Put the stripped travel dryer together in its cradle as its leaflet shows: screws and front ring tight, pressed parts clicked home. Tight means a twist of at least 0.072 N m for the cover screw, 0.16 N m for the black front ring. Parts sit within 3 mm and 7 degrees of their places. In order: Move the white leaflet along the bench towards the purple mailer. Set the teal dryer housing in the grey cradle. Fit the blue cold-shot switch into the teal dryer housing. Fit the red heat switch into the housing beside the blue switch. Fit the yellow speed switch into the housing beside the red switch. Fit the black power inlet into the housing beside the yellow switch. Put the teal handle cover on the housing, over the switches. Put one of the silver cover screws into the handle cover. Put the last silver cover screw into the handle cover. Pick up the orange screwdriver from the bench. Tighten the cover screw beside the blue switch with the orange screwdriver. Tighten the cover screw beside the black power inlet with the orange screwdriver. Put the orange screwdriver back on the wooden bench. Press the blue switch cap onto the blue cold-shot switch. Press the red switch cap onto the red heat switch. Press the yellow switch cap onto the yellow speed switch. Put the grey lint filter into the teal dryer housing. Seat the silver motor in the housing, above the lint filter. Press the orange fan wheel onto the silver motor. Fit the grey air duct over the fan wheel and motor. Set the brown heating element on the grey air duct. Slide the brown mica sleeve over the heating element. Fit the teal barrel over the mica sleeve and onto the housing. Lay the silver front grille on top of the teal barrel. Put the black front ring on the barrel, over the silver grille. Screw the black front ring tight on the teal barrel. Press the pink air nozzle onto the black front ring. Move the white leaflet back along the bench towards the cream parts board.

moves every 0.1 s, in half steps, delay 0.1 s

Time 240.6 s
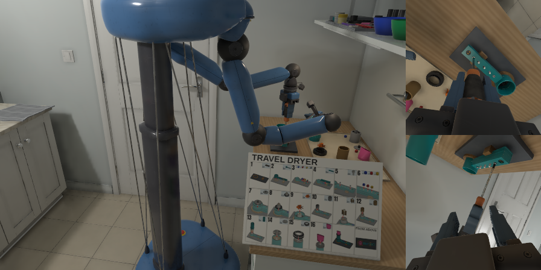C524 R616626583481534592423553464056e548618524 L605629605500600500464501593031e525582604

hold
L500500500500488500500
L500498500500480500500
L500492500500486500500
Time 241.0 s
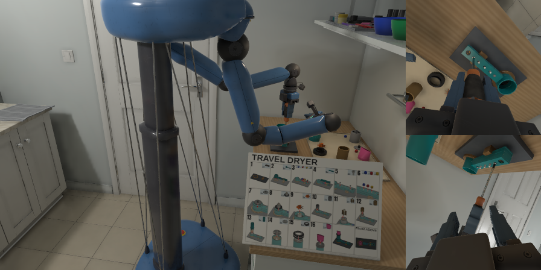C524 R616626583481534592423553464056e548618524 L605629605500600500461500592031e525582604

L500486500500488500500
L500488500500454500500
L500494500500414500500
L500498498500396500500
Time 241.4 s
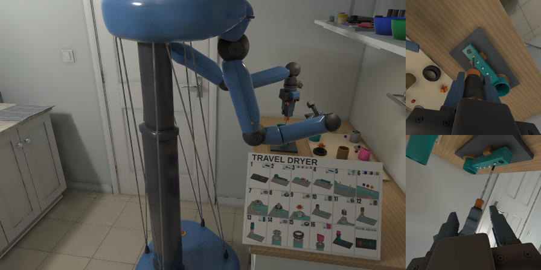C524 R616626583481534592423553464056e548618524 L605627605500600500435500576031e526582604

L500498498500394500500
L500498500500394500500
L502500500500394500500
L502500500500394500500
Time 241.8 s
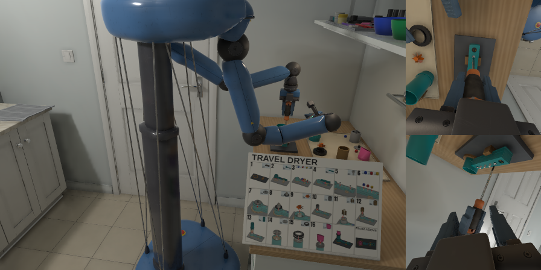C524 R616626583481534592423553464056e548618524 L605627605500600500400500505031e526582604

L500500500500402500500
L498506500500440500500
L498514500
hold
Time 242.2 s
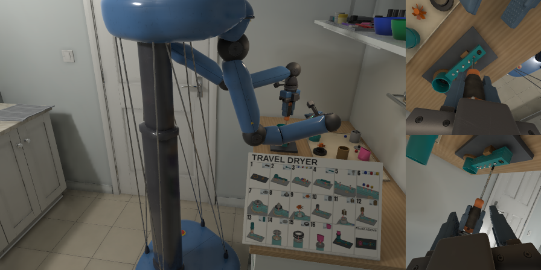C524 R616626583481534592423553464056e548618524 L605629605500600500413500451031e526582604

L500504500500500500500
L500502500
hold
L500502500500508500500
